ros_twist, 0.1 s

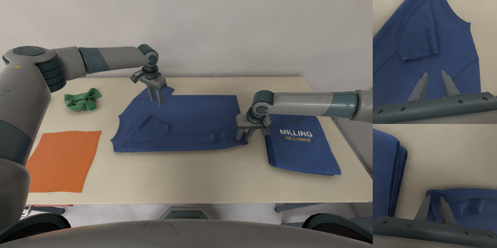R 509 -277 821, 1 -1 -100, -1 100 -1, 29. L 700 156 883, 0 0 -100, 57 82 0, 43. Base. Head 0 55. Camera 129 -1 1490, 57 0 -82, 0 -100 0

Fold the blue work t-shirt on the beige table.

right_twist: {linear: {x: -0.051, y: -0.002, z: -0.004}, angular: {x: 0.00, y: 0.00, z: 0.00}}
right_gripper: {position: 0.029}
left_twist: {linear: {x: 0.000, y: 0.000, z: 0.000}, angular: {x: 0.00, y: 0.00, z: 0.00}}
left_gripper: {position: 0.043}
cmd_vel: {linear: {x: 0.000, y: 0.000}, angular: {z: 0.00}}
head: {pan: 0.00, tilt: 0.00}
